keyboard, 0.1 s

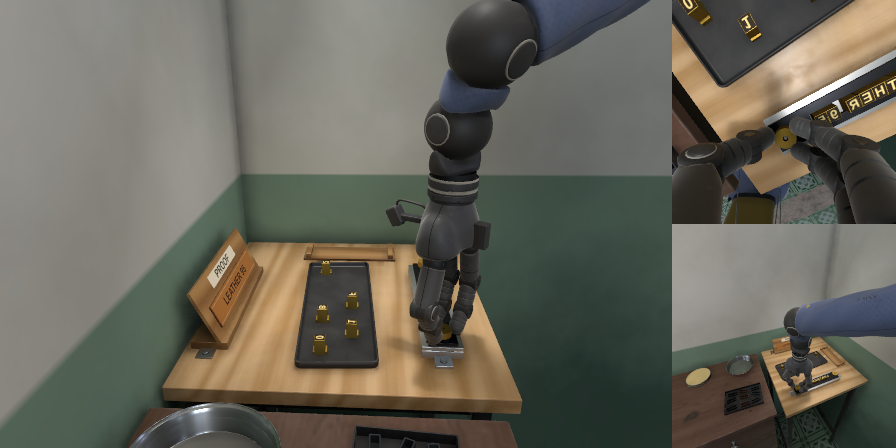R 137 360 551, -1 100 -1, 59 1 81, 16, tips 0 -22 177, 15 15 178, -15 18 179. Base. Camera 406, -1 36 93, 100 1 0

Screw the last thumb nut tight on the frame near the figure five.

> e11 x16 thumb 0 3 -1 index 0 -3 -1 middle 0 -2 -1
